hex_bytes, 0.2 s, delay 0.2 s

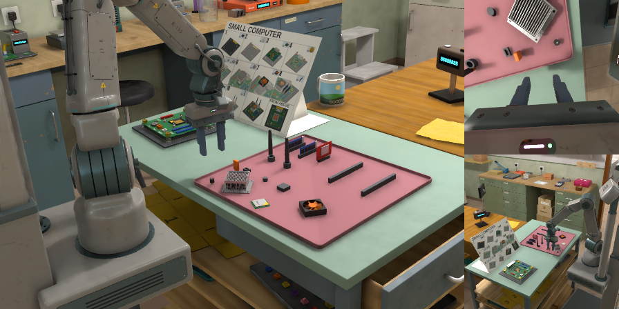R -81 555 1276, 0 100 1, -87 0 -49, 40. Base. Camera 626, -2 41 91, 100 6 0

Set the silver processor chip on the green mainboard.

AA27AD81D8148068ADA2E800800800
